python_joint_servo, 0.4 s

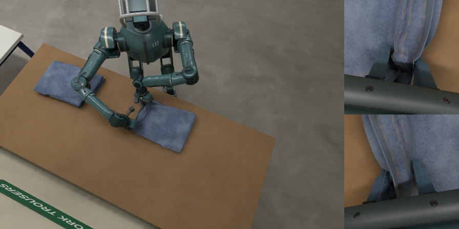R joints 88 33 -90 78 -67 77 -111, 519 -97 22, -13 43 -90, 48 82 32, 35. L joints 102 5 -104 107 -108 85 71, 420 -36 25, 46 9 -88, -48 -82 -33, 36. Torso joints 252. Base. Camera 867 84 1181, -32 3 -95, 10 100 0
right.servo_j([1.538, 0.580, -1.578, 1.359, -1.174, 1.338, -1.941])
right.gripper.move(0.035)
left.servo_j([1.781, 0.083, -1.812, 1.869, -1.886, 1.491, 1.232])
left.gripper.move(0.036)
torso.move(0.252)
base.move(0.000, 0.000, 0.000)

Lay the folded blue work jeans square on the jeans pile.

right.servo_j([1.504, 0.611, -1.551, 1.386, -1.170, 1.274, -1.978])
right.gripper.move(0.026)
left.servo_j([1.794, 0.041, -1.843, 1.846, -1.890, 1.537, 1.232])
left.gripper.move(0.027)
